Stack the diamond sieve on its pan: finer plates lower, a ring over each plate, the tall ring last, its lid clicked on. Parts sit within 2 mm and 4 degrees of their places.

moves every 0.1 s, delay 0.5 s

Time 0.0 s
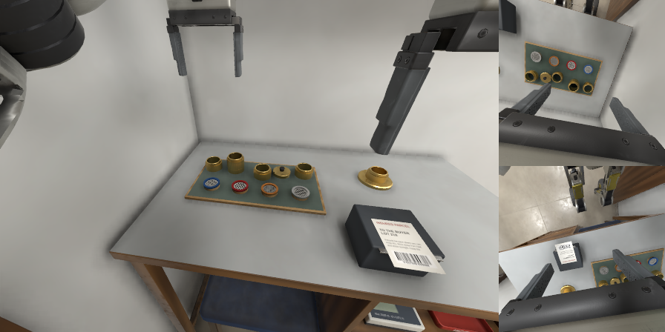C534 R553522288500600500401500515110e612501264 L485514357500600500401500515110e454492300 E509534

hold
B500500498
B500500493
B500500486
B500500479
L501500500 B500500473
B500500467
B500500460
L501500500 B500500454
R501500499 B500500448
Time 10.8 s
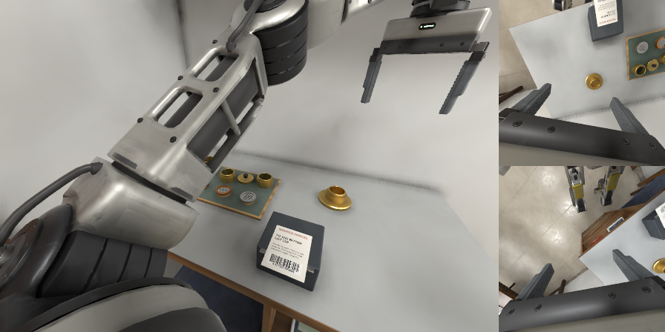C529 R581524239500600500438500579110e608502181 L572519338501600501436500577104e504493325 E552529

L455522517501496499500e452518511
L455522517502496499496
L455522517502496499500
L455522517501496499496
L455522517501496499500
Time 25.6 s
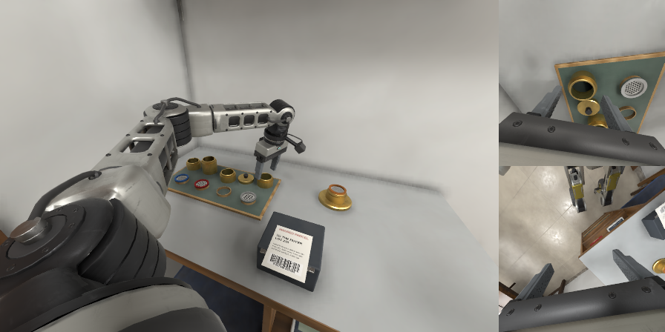C529 R581524239500600500438500579110e608502181 L519585385486598514430500429073e462529346 E552529

hold
L500500500
L500500500500500500478
hold
hold
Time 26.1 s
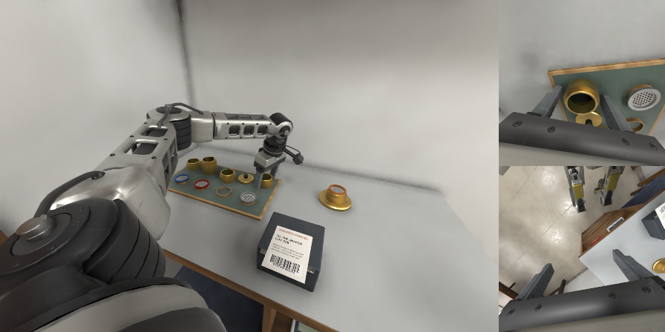C529 R581524239500600500438500579110e608503181 L519593386486598514430500429073e463531347 E552529

hold
hold
hold
L500489500
L501477500
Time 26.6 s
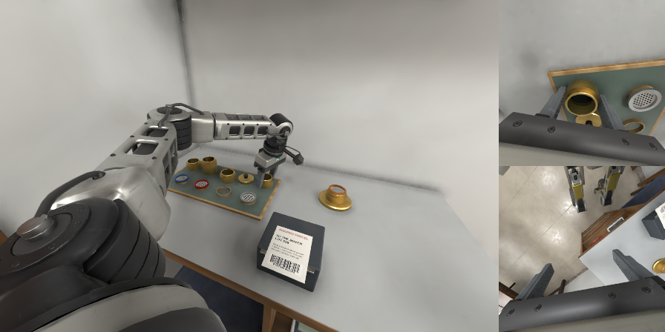C529 R581524239500600500438500579110e608503181 L519593386486598514430500429059e463531347 E552529

L510467496
L520465492500501500500
L525474491500508501500
L527487491501515501500
L531494489501517500500
L535495487500518499500
L539495486500518500500
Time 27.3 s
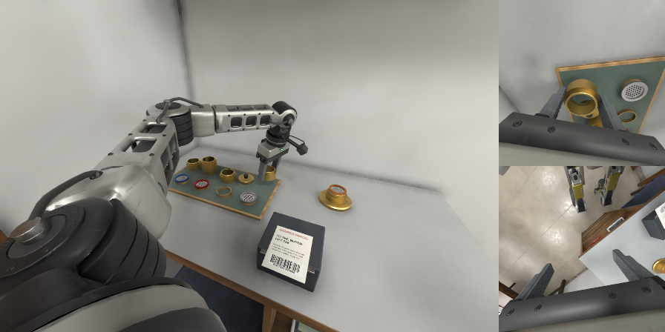C529 R581524239500600500438500579110e608503181 L524580384486598514429500429059e466527346 E552529

L542496485500518500500
L543497484500518500500e533495495
L542497484500518500500e532494493
L539497486500518499500
L535498487500517499500
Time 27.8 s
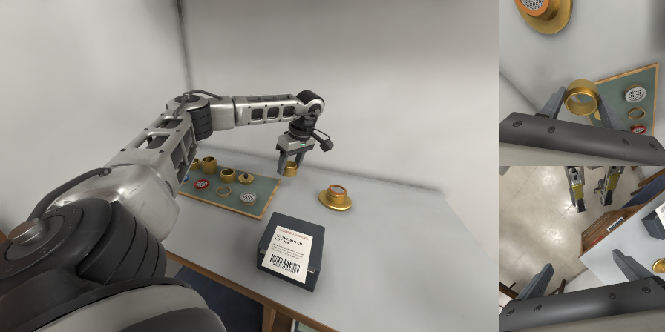C529 R581524239500600500438500579110e608503181 L542576378491598518411500455059e478524346 E552529

L531500488500516500500
L529502489500514500500
L523507492500508500500
L516510494
L508507497
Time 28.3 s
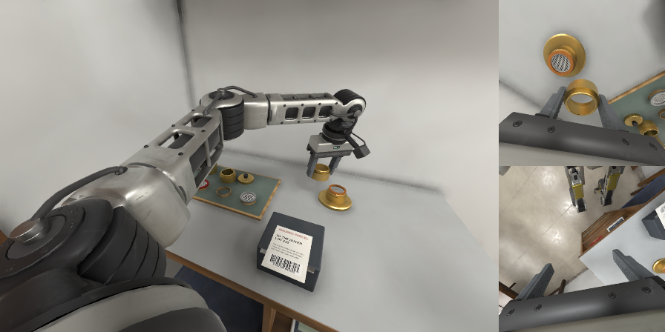C529 R581524239500600500438500579110e608502181 L564575369497598520401500487059e495523343 E552529

L503503499
hold
hold
hold
hold
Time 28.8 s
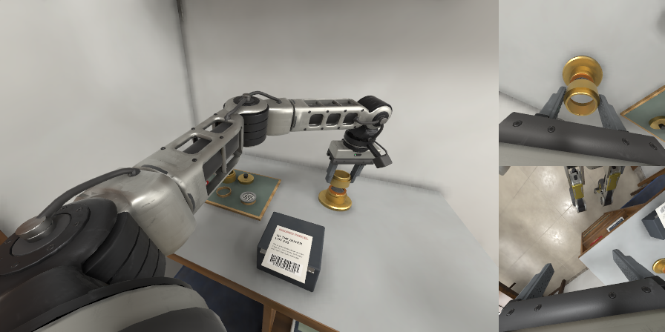C529 R581524239500600500438500579110e608502181 L575578365500598520400499501059e504525339 E552529

hold
L499500500
L499503500
L499505500
L499505500
L500504500
L500504500
L500504500
L500505500
